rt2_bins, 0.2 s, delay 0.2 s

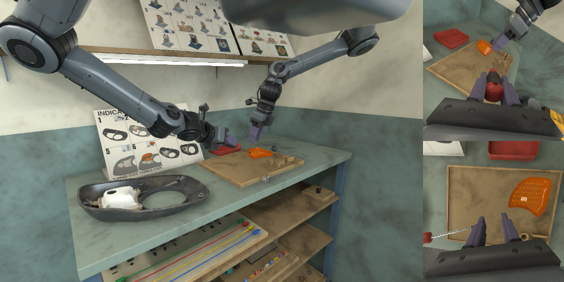R 410 -301 978, 28 11 -95, 26 -97 -3, 35. L 353 -113 1008, 21 -88 -42, -93 -32 21, 32. Base. Camera -224 364 1217, 79 -55 -26, -58 -82 -2

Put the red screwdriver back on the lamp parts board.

0 138 92 129 127 140 107 160 122 110 112 125 114 107 254 128 128 128
